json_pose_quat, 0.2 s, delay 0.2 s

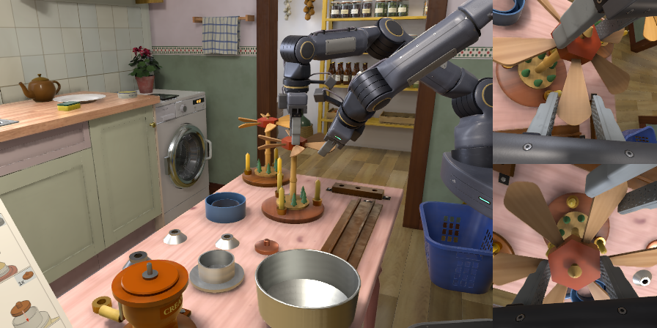R 628 -95 215, 1 -2 -100, 10 100 -2, 59. L 556 -40 205, 22 -67 -71, -51 -70 51, 40. Base. Camera 831 951 482, -7 -95 -31, -100 7 -1
{"right": {"position": [0.628, -0.095, 0.215], "rotation": [0.004, 0.049, 0.999, -0.008], "gripper": 0.059}, "left": {"position": [0.556, -0.040, 0.205], "rotation": [0.328, 0.899, -0.211, 0.199], "gripper": 0.040}, "base": [0.000, 0.000, 0.000]}

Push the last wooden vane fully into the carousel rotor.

{"right": {"position": [0.627, -0.094, 0.216], "rotation": [0.000, 0.047, 0.999, -0.006], "gripper": 0.050}, "left": {"position": [0.555, -0.038, 0.205], "rotation": [0.327, 0.898, -0.211, 0.203], "gripper": 0.055}}
